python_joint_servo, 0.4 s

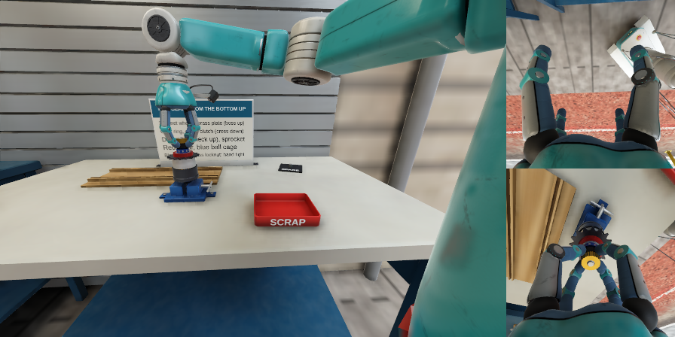R joints 82 48 -62 76 89 -98 -75, 552 -238 146, 0 0 -100, -50 87 0, 22, tips 0 -18 122, 18 0 123, 0 17 122, -18 0 123. L joints 64 51 -42 101 -99 110 -34, 472 249 130, 0 0 -100, 0 -100 0, 126, tips 0 73 123, 73 0 123, 0 -73 123, -73 0 123. Torso joints 428. Base. Head -46 18. Camera 143 -67 214, 66 -68 -32, -72 -70 0
right.servo_j([1.426, 0.840, -1.074, 1.334, 1.547, -1.717, -1.312])
right.gripper.move(0.022)
right.move_thumb(0.000, -0.018, 0.122)
right.move_index(0.018, 0.000, 0.123)
right.move_middle(0.000, 0.017, 0.122)
right.move_ring(-0.018, 0.000, 0.123)
left.servo_j([1.120, 0.896, -0.728, 1.755, -1.721, 1.913, -0.588])
left.gripper.move(0.126)
left.move_thumb(0.000, 0.073, 0.123)
left.move_index(0.073, 0.000, 0.123)
left.move_middle(0.000, -0.073, 0.123)
left.move_ring(-0.073, 0.000, 0.123)
torso.move(0.428)
base.move(0.000, 0.000, 0.000)
head.move(-0.798, 0.320)

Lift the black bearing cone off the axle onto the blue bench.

right.servo_j([1.424, 0.835, -1.059, 1.324, 1.539, -1.733, -2.162])
right.gripper.move(0.007)
right.move_thumb(0.000, -0.009, 0.118)
right.move_index(0.000, 0.000, 0.113)
right.move_middle(0.000, 0.003, 0.114)
right.move_ring(-0.002, 0.000, 0.115)
